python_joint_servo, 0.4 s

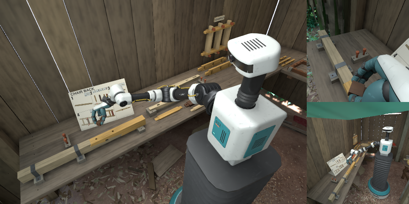R joints 13 56 100 47 -65 59, 529 -480 253, 30 39 -87, 78 -63 -1, 20, tips 14 30 124, 23 65 125, 6 65 125, -10 43 55, -22 42 50. Torso joints 408. Base. Camera 455 330 1019, -24 -72 -65, -93 37 -6
arm.servo_j([0.234, 0.975, 1.754, 0.814, -1.131, 1.032])
arm.gripper.move(0.020)
arm.move_thumb(0.014, 0.030, 0.124)
arm.move_index(0.023, 0.065, 0.125)
arm.move_middle(0.006, 0.065, 0.125)
arm.move_ring(-0.010, 0.043, 0.055)
arm.move_little(-0.022, 0.042, 0.050)
torso.move(0.408)
base.move(0.000, 0.000, 0.000)

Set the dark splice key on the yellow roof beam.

arm.servo_j([0.265, 0.914, 1.572, 1.017, -1.031, 0.625])
arm.gripper.move(0.005)
arm.move_thumb(0.016, 0.051, 0.117)
arm.move_index(0.022, 0.054, 0.121)
arm.move_middle(0.006, 0.054, 0.120)
arm.move_ring(-0.010, 0.044, 0.055)
